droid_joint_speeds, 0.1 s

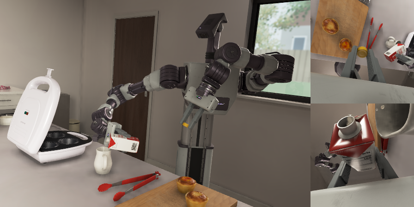R joints 120 134 -142 110 -20 44 -57, 322 -400 127, 79 61 -8, 2 -15 -99, 55. L joints 102 -2 -83 85 -70 3 142, 501 -191 257, 13 -45 -88, -65 -72 27, 26. Torso joints 813. Camera 1408 -364 466, -99 7 -14, 5 100 8

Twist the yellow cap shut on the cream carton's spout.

[-0.23, -0.14, 0.08, 0.09, 0.07, -0.33, -0.52, 0.54, 0.00, 0.00, 0.00, 0.00, 0.00, 0.00, 0.00, 0.84, 0.000]
